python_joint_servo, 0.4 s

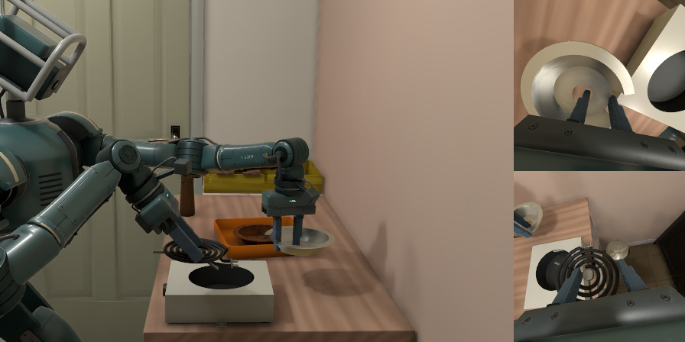R joints 65 56 -46 130 -118 91 47, 466 -202 946, 62 15 -77, 25 -97 1, 64. L joints 86 4 -67 43 -109 102 -30, 610 79 869, -1 0 -100, -91 -42 1, 33. Torso joints 259. Base. Camera 710 -1285 1332, -12 97 -21, 99 13 3
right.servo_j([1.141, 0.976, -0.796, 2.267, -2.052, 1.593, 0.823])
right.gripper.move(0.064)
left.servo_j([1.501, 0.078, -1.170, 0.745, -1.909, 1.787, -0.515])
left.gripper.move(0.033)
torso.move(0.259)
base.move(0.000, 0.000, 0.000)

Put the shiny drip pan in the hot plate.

right.servo_j([1.140, 0.977, -0.794, 2.268, -2.051, 1.592, 0.824])
right.gripper.move(0.054)
left.servo_j([1.493, 0.105, -1.145, 0.857, -1.906, 1.831, -0.138])
left.gripper.move(0.000)
